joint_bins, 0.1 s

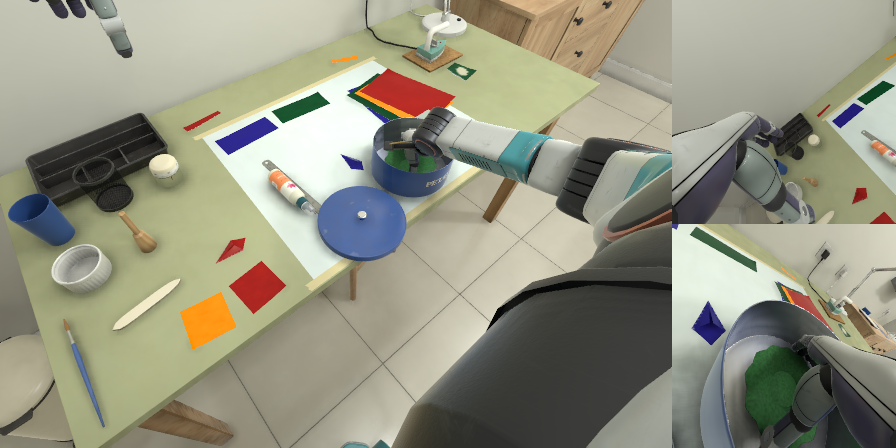R joints 14 55 -26 66 29 -40 54, 472 -584 13, 0 0 -100, 76 -65 0, 93, tips 14 -30 109, 21 123 106, 4 125 109, -13 125 106, -30 119 84. L joints 96 8 -75 89 57 -98 74, 548 -97 470, 0 0 -100, -100 0 0, 93, tips 15 10 122, 21 -103 119, 4 -105 123, -13 -106 119, -28 -102 98. Torso joints 480. Camera 93 -46 639, 45 -37 -81, -63 -78 0

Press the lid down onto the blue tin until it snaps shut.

127 132 130 135 130 123 129 255 128 128 128 128 128 128 128 128 128 128 128 128 128 128 128 128 128 128 128 128 128 128 255 128 128 128 128 128 128 128 128 128 128 128 128 128 128 128 128
